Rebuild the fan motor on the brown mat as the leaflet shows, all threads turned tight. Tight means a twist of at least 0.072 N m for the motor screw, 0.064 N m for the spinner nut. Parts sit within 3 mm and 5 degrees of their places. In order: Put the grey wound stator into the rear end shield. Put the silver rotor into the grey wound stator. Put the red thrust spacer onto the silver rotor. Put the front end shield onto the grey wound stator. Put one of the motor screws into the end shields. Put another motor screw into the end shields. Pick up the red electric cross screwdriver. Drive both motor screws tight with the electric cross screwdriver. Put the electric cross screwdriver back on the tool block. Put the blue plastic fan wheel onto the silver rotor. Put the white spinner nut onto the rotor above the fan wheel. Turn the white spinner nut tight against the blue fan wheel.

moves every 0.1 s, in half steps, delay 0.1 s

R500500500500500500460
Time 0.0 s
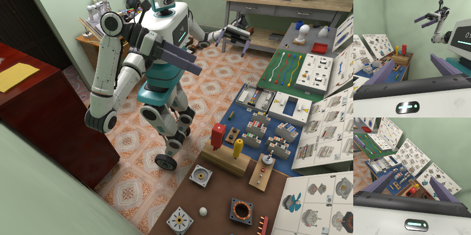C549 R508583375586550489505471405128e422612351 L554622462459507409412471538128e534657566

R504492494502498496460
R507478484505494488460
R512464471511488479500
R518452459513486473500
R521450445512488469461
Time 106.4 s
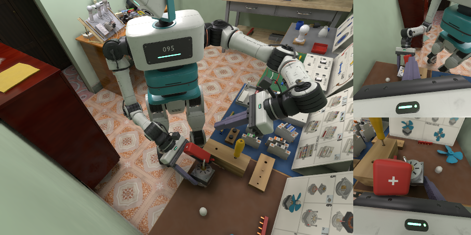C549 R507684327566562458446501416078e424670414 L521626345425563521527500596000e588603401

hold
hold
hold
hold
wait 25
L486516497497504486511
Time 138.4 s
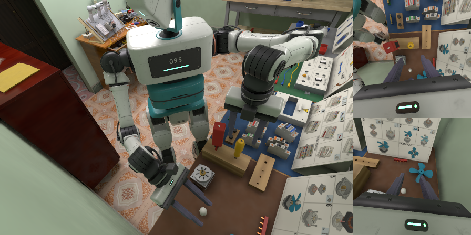C549 R507662280565564460447501415054e432656363 L539624331501600500588499452062e589578382

R522560429
R523558437
R521548453
R520536471498502502500
R513522485
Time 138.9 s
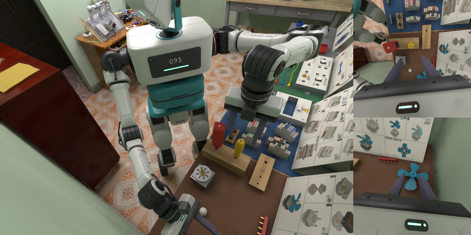C549 R514676263565564460448500415048e439648356 L539624331501600500588499452062e589578382

R506512494500502500497
R502506496
hold
hold
hold
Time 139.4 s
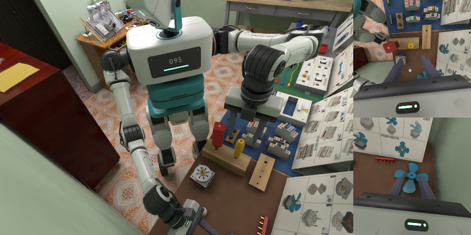C549 R515678262565564459447500415045e440648356 L539624331501600500588500452062e589578382

hold
R510512493
R521522487498500500500
R523522487
R521518487
R519518489
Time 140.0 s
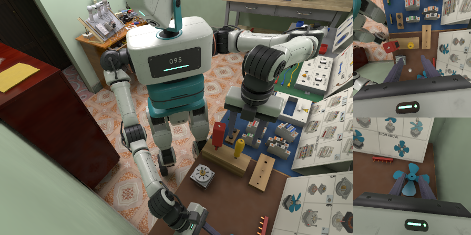C549 R520682259565564459447500415045e443644354 L539624331501600500588500452062e589578382

R517518489
R512512491
R506504496
R502502498
hold
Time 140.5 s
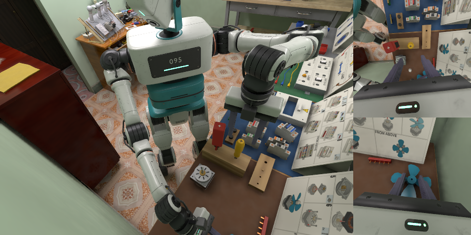C549 R523685258565564459447500415045e446641353 L539624331501600500588500452062e589578382

R500500500
hold
R498500500500500502460
R500500500500500500460
R500500500500500500460
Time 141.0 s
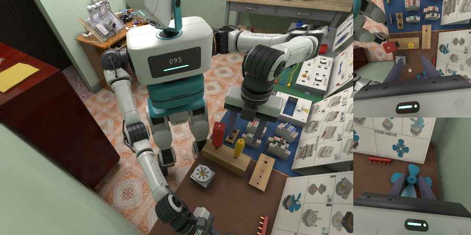C549 R523685257565564459447499415045e446641353 L539624331501600500588500452062e589578382

hold
R500500500500500500467
hold
hold
R500490500
R500474502
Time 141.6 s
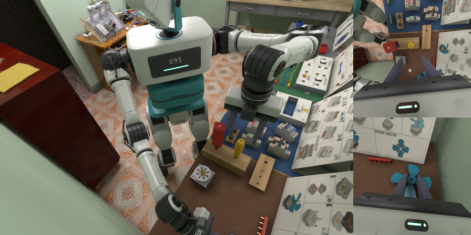C549 R523684257565564459447500415032e446641353 L539624331501600500588500452062e589578382

R497456516
R492442536e485534519
R489434557e482544529
R486432571e478544531
R484440581e478542531
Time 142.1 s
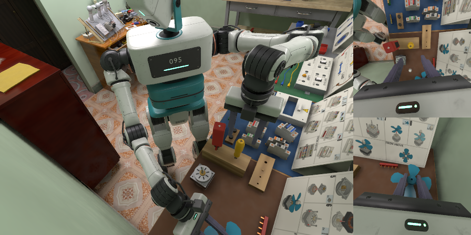C549 R520669269565564458446499416032e441650359 L539624331501600500588500452062e589578382

R485448585e480538531
R485456589e482536533
R483466593
R481474597e461528528
R481480599e457526528
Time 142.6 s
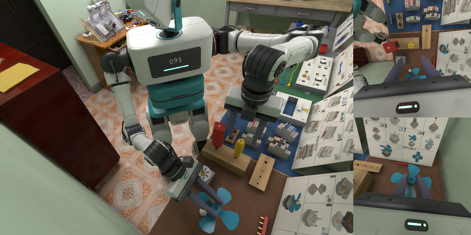C549 R515657293565564458446499416032e434660368 L539624331500600500588500452062e589578382

R481482601e470526534
R483482601e482526537
R483484591e480520529
R484490579e467510514
R489502559e468508510
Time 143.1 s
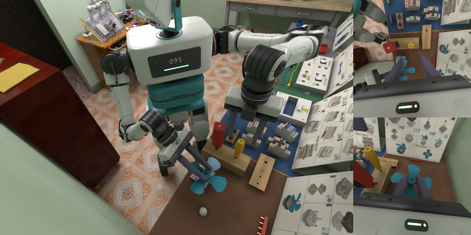C549 R510653318565564458446499416032e426666376 L539624331501600500588500452062e589578382

R494510540502498500500
R497510524
R497504512
R498502504
R500502502
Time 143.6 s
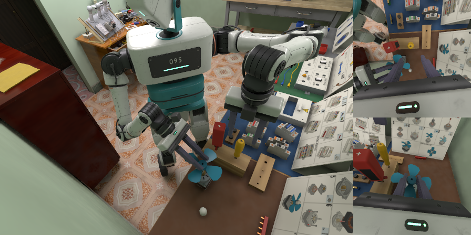C549 R509654325565564459447500415032e423668379 L539624331501600500588500452062e589578382

hold
hold
hold
R500504498
R502510498502500500500
R502514500
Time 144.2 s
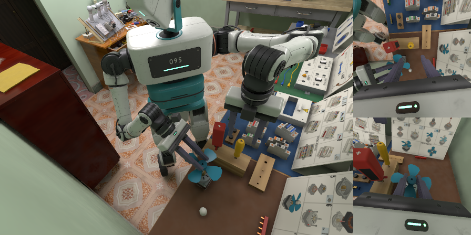C549 R509656325565564460447501415032e423668379 L539624331501600500588500452062e589578382

R500514500
R500518500
R500520502
R500518500
R500516500
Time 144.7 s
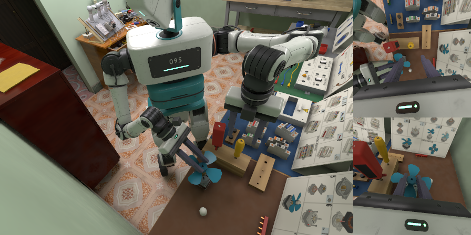C549 R509660325565564460447501415032e420669382 L539624331501600500588500452062e589578382

hold
R500504500
hold
hold
R500508500
R500518500
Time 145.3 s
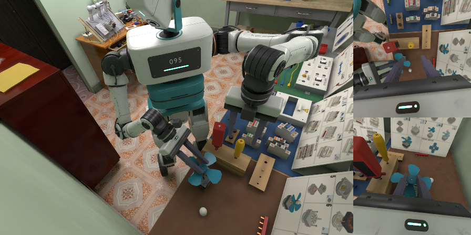C549 R509663325565564460447501415032e420670383 L539624331501600500588500452062e589578382

R500518500
R500512500
hold
hold
R500500500
hold
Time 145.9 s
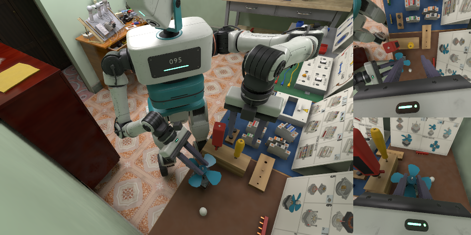C549 R509665325565564460447500415032e418670385 L539624331501600500588500452062e589578382

R500500500500500500510
R500500500500500500509
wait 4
R498498500
R490492507
R481482511
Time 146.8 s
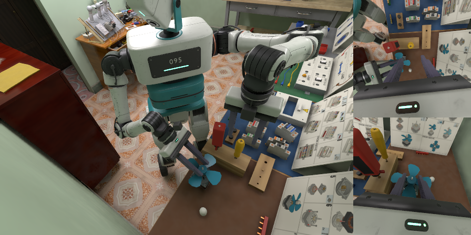C549 R509665325565564460447501415041e418670385 L539624331501600500588500452062e589578382

R475474517
R469470518
R458476502500498500500e480494497
R451486481500494500500e472490492
R453496452500490502500e467484478
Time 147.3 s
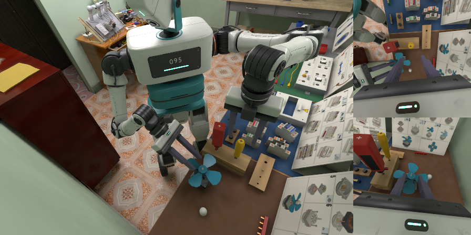C549 R498658326566564461449500414041e412669384 L539624331501600500588500452062e589578382

R462502428500488500500e474476463
R482502417500488500500e490474454
R495502416500488500500e503472450
R504506422500488500500e510474453
R506518430498488500500e512478463
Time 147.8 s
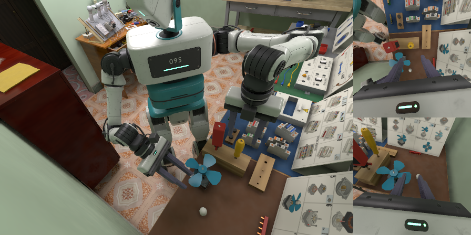C549 R494659307570565469458501409041e410662372 L539624331501600500588500452062e589578382

R507540446498488500500e509490481
R506562464500488500503e504500498
R507576482500488500500e503508512
R508576494498490500500e503512518
R514558499498492500500
